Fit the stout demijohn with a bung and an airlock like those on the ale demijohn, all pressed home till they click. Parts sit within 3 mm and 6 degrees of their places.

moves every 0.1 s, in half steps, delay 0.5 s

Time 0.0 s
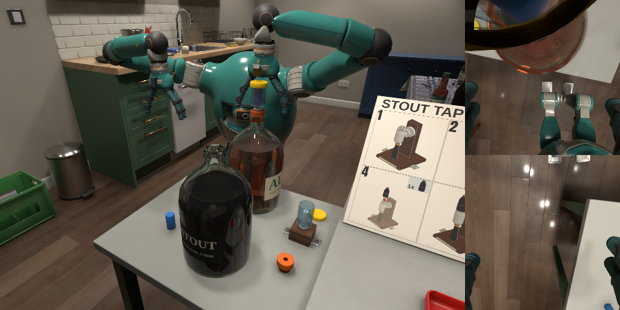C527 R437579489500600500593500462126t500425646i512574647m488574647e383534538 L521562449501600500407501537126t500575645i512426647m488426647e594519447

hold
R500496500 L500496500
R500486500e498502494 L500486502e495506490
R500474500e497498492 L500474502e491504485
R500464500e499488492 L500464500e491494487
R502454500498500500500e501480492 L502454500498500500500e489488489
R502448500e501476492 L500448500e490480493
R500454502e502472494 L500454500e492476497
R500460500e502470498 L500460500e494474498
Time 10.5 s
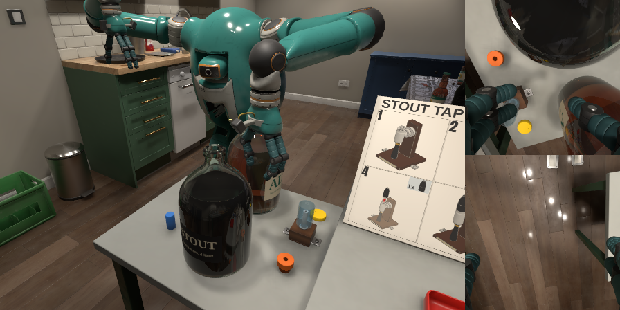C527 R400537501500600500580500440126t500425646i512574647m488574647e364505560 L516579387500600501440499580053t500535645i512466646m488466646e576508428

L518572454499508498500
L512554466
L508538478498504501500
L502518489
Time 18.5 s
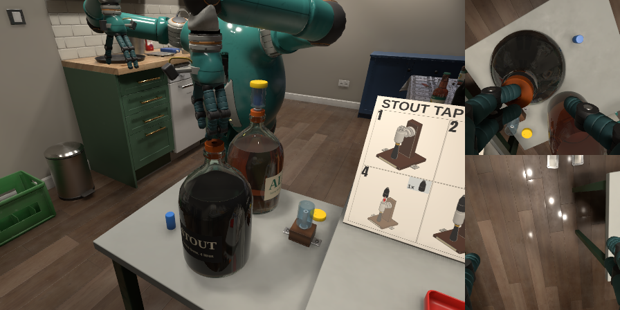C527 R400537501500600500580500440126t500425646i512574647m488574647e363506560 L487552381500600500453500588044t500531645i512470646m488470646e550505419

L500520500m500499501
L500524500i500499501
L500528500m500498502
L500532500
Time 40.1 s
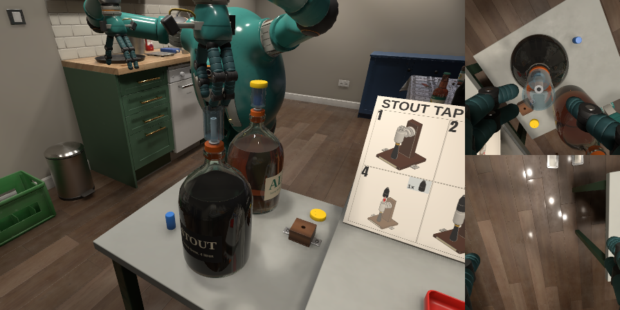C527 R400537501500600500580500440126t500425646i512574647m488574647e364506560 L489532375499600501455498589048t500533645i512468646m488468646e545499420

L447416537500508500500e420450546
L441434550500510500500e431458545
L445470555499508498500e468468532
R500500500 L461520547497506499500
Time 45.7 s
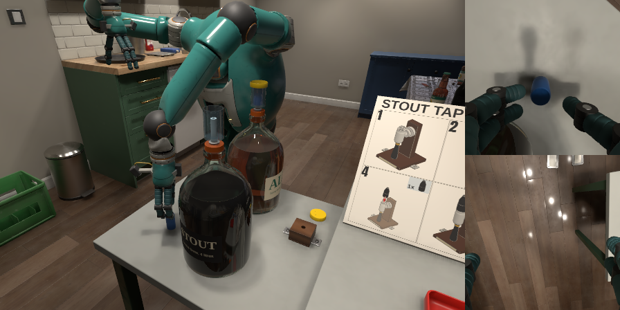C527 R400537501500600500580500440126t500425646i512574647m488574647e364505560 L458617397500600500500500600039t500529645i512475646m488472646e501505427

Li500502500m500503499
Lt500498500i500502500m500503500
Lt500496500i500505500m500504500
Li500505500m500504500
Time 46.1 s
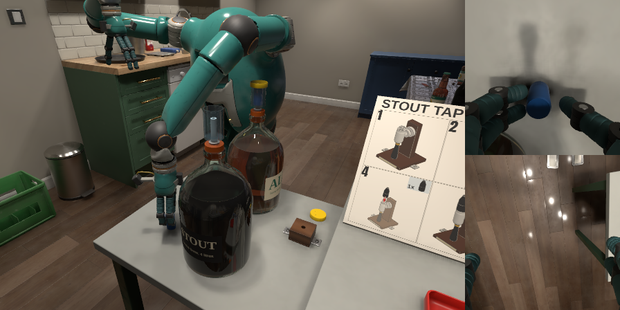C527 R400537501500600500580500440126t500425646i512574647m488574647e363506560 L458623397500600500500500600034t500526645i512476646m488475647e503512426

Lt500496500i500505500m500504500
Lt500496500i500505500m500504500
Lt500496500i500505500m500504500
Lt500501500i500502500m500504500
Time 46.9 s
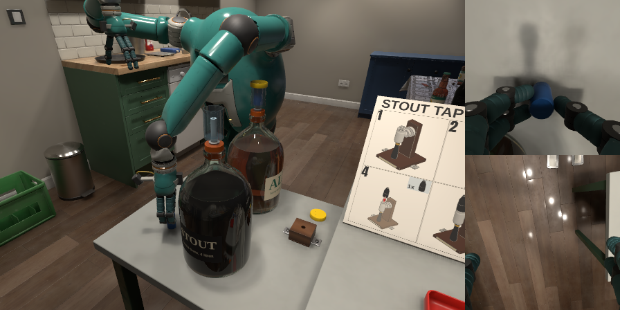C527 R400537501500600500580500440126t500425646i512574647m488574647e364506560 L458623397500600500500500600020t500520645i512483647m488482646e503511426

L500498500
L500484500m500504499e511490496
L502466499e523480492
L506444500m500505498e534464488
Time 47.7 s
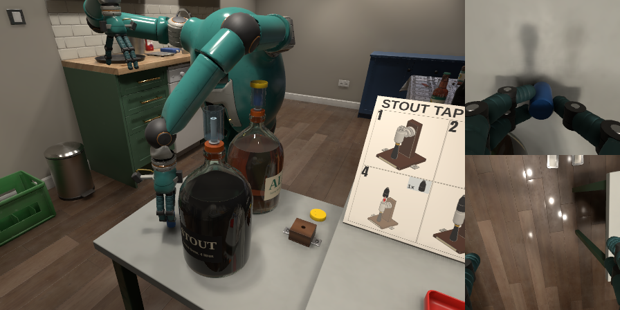C527 R400537501500600500580500440126t500425646i512574647m488574647e364506560 L458622397500600500500500600017t500518645i512485646m488483646e503510425

L518400496500498500500e542440505
L518400496t500493498i500505499e539440510
L519400494
L520400491
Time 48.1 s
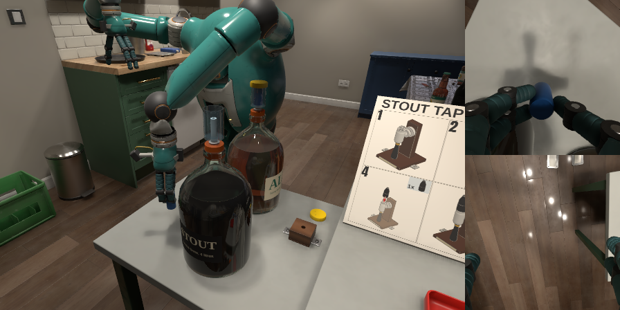C527 R400537501500600500580500440126t500425646i512574647m488574647e364505560 L459606397500600500500500600017t500518645i512485646m488484646e513501423

L523404492
L526402489
L527402487e531460517
L532404481
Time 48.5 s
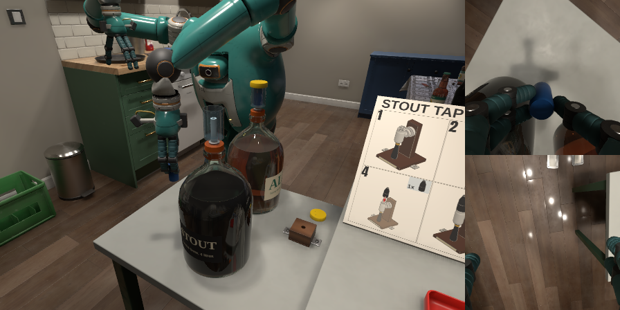C527 R400537501500600500580500440126t500425646i512574647m488574647e364506560 L463584397499600500499500600017t500518645i512485646m488484646e523488424

L535408478
L542412473
L546416468500498500500t500493497i500506497m500506498
L554426459
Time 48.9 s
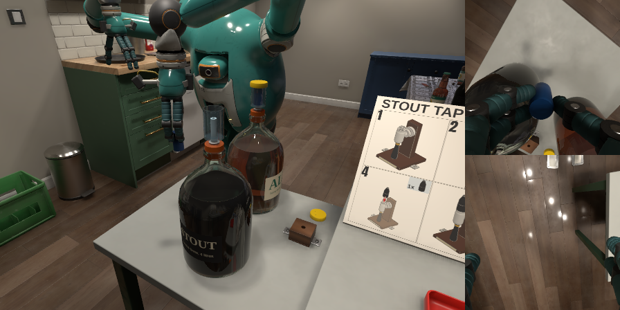C527 R400537501500600500580500440126t500425646i512574647m488574647e364505560 L469559394499600500498500600017t500518645i512485647m488484646e532479426

L560436452i500506498e520490508
L560456452e514494504
L557474456499500498500
L543488464
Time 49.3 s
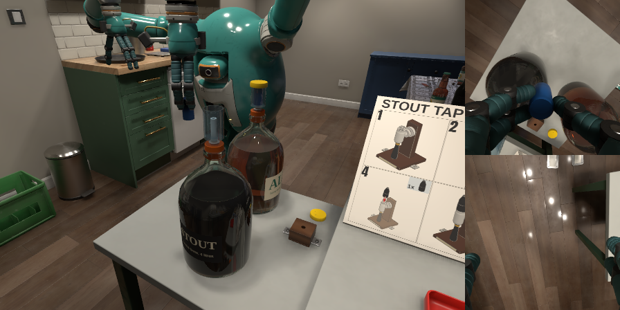C527 R400537501500600500580500440126t500425646i512574647m488574647e364505560 L477539389499600500498500600016t500518645i512485647m488484646e539473429

L529496473
L514498487
hold
hold
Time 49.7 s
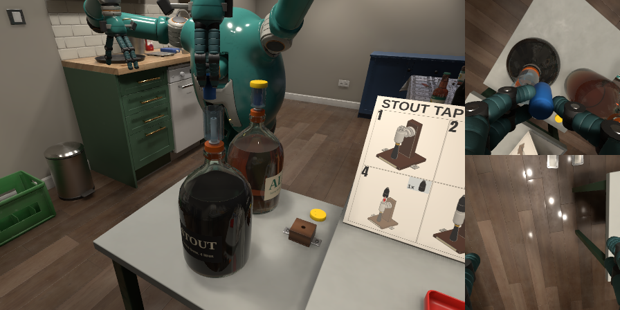C527 R400537501500600500580500440126t500425646i512574647m488574647e363506560 L490526379499600500498500600016t500518645i512485646m488484646e544471431

hold
L487506500499500498500t500495499i500505499m500504499
L477512499497500497500t500496499i500504499m500503499
L472518499t500497499i500503499
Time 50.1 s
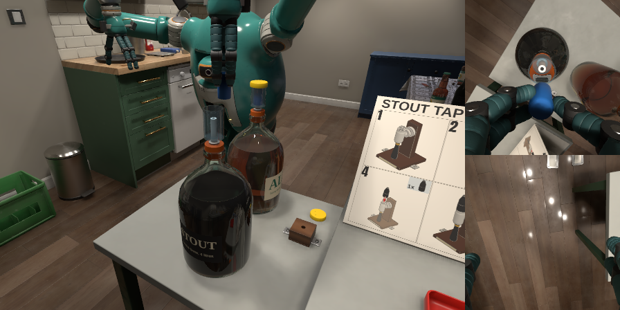C527 R400537501500600500580500440126t500425646i512574647m488574647e364505560 L496525375499600500498500600016t500518645i512485646m488484646e546472430

L477524499497500499500t500497499m500502499
L487528500499500498500i500502499m500502500
L496530499t500498499
L500528500
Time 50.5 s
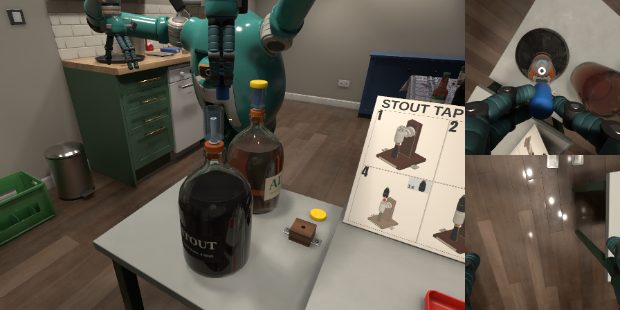C527 R400537501500600500580500440126t500425646i512574647m488574647e364505560 L494526375501600500498500600017t500518645i512485647m488484646e545472430

L500524500m500502499
L500514500m500501499
Lt500498500i500501500
Lt500499500m500501500
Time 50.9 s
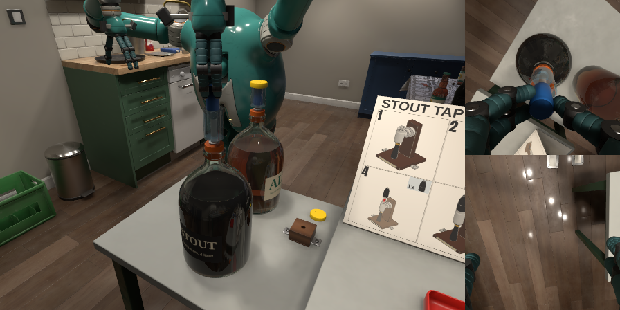C527 R400537501500600500580500440126t500425646i512574647m488574647e364505560 L490532374502600498498502600018t500518645i512485647m488483646e541474429

Lt500501500i500499500m500499500
Lt500502500i500498500m500498501
Lt500504500i500496500m500496501
Lt500505500i500495500m500495500
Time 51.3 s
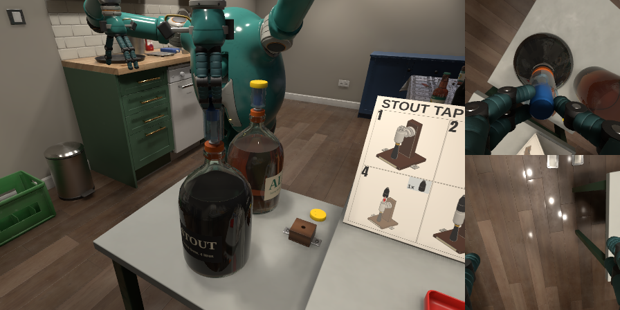C527 R400537501500600500580500440126t500425646i512574647m488574647e364505560 L490536374502600499498502600018t500519645i512485646m488483646e542475428

Li500492500m500493500
Lt500503500i500494500
Lm500497500
hold
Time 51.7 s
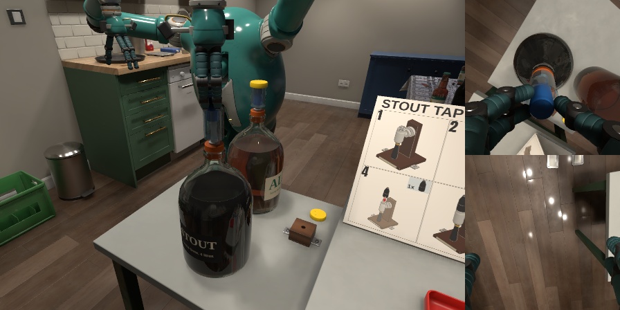C527 R400537501500600500580500440126t500425646i512574647m488574647e364505560 L490536374502600499498502600021t500521645i512483647m488482647e542475428

hold
hold
L498494488501500496500t500503500i500497500m500497500
L495492474501500491500
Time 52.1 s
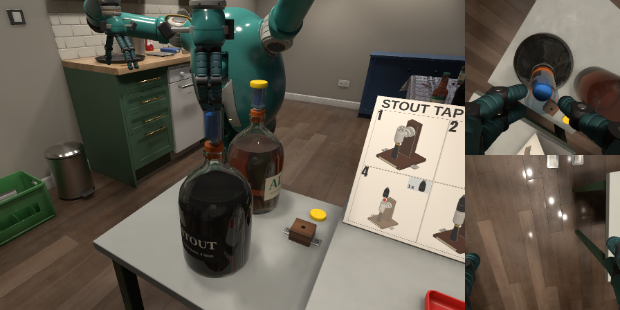C527 R400537501500600500580500440126t500425646i512574647m488574647e364505560 L490536374502600499498502600033t500525646i512476647m488475647e542475428

L493498467502500489500t500503500
L494506464503500491500
L497518478
L500524494499500498500
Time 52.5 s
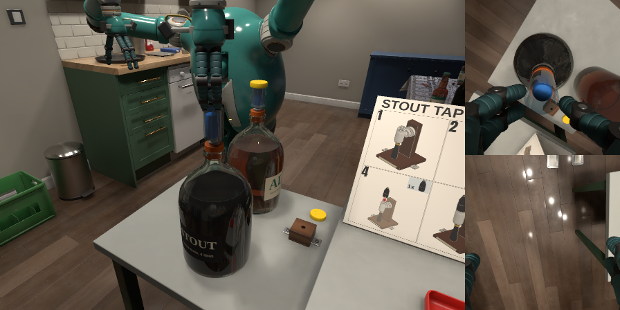C527 R400537501500600500580500440126t500425646i512574647m488574647e364505560 L490536374502600499498502600034t500526646i512475647m488475647e542475428

L502514499
L500504500
hold
hold
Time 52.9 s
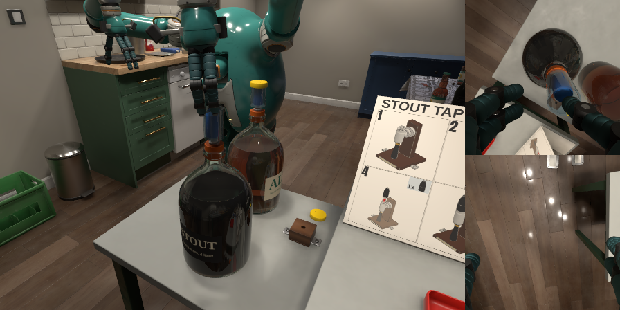C527 R400537501500600500580500440126t500425646i512574647m488574647e364505560 L489536367509600501497500600040t500529646i512472647m488472647e530479426

hold
L500502500
hold
L500504500
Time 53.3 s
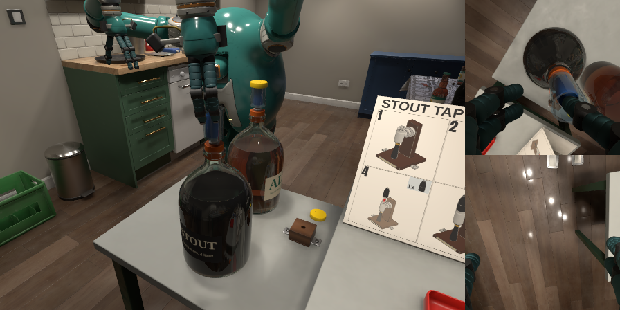C527 R400537501500600500580500440126t500425646i512574647m488574647e364505560 L489538367510600500498500600040t500529646i512472647m488472647e530481426

L500504500
L500500500
hold
hold
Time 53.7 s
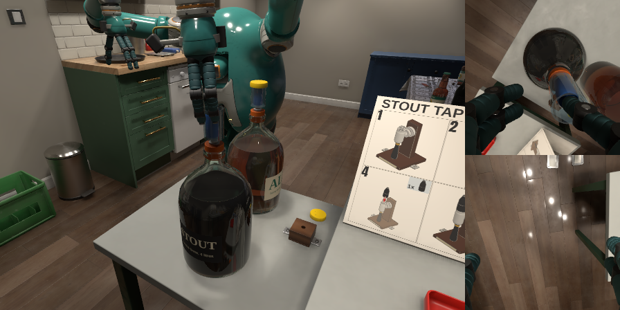C527 R400537501500600500580500440126t500425646i512574647m488574647e364505560 L489539367510600500498500600040t500529646i512472647m488472647e530481426

hold
hold
hold
L502502499
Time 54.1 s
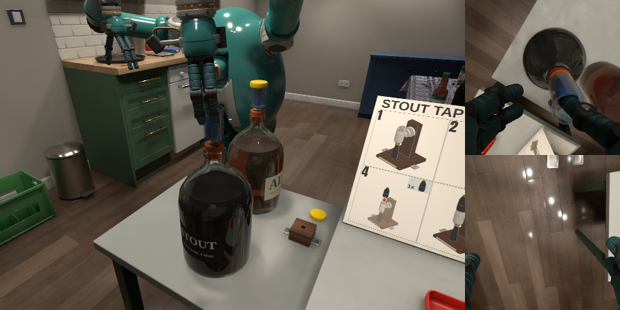C527 R400537501500600500580500440126t500425646i512574647m488574647e364505560 L489539367510600500498500600040t500529645i512472647m488472647e530481425

hold
L504502499
L504502499
L504502499
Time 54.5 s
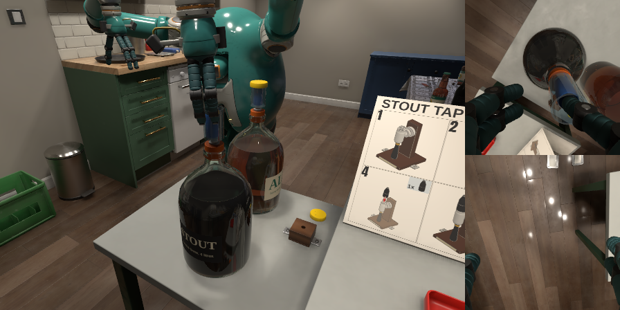C527 R400537501500600500580500440126t500425646i512574647m488574647e364505560 L489539367510600500498500600040t500529645i512472647m488472647e530481426

L504500499
L504494499
L502484499
L501474504499500511500
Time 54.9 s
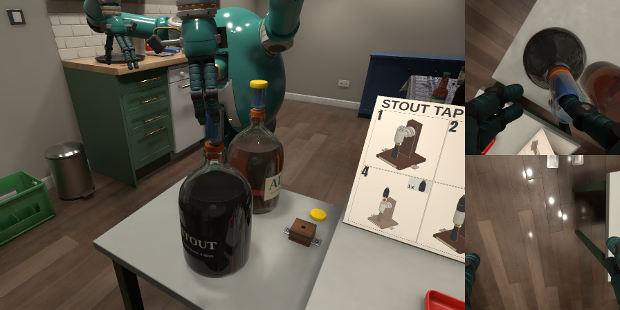C527 R400537501500600500580500440126t500425646i512574647m488574647e364505560 L489539367510600500498500600040t500529645i512472647m488472647e530481425

L503474514500500519500
L505480532499500515500
L503488547
L501494535
